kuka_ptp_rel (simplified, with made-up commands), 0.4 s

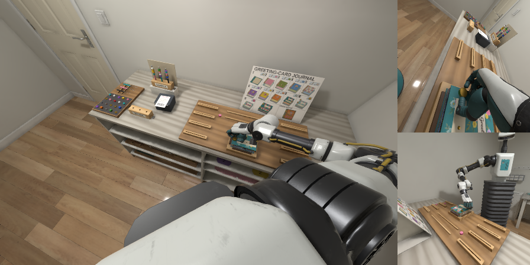R joints -32 67 113 65 -33 -14, 336 -396 81, 0 -1 -100, 85 52 0, 13, tips 17 27 107, 18 67 108, 6 43 74, -10 40 65, -22 40 59. Torso joints 441. Base. Head -25 55. Camera 55 -36 733, 52 -24 -82, -42 -91 0

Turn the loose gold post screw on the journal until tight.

PTP_REL {A1 17.54, A2 -8.52, A3 -10.38, A4 17.99, A5 -29.67, A6 -41.43}
GRIP(13.2)
SET_ring({ring_x 0.0, ring_y 0.3, ring_z 1.1})
